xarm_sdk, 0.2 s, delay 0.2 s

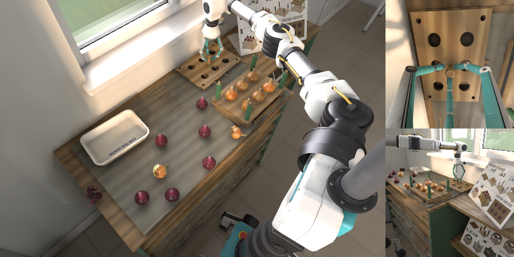R 659 -602 68, 5 -2 -100, -74 67 -5, 26, tips 0 -21 199, 16 9 198, -17 10 199. Base. Camera 136 308 969, 32 -46 -83, -83 -56 -1
arm.set_servo_cartesian([658.5, -602.5, 67.9, -177.2, 0.9, -132.4])
arm.set_gripper_position(127)
arm.move_thumb(0.0, -20.7, 198.5)
arm.move_index(16.1, 9.3, 198.2)
arm.move_middle(-16.6, 9.5, 198.6)
base.move(0.0, 0.0, 0.0)

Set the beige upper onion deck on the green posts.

arm.set_servo_cartesian([658.7, -602.4, 68.3, -177.1, 0.9, -132.4])
arm.set_gripper_position(132)
arm.move_thumb(0.0, -19.3, 199.5)
arm.move_index(16.2, 9.6, 199.6)
arm.move_middle(-16.0, 9.2, 199.9)
base.move(0.0, -0.1, 0.0)
